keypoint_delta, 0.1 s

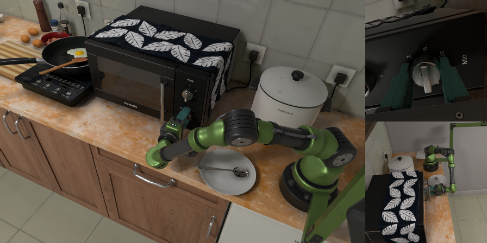R 50 671 726, 41 0 91, -4 100 2, 39. Camera 768, 4 69 72, 100 -6 0

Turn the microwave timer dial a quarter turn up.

R500500500498475500498525501
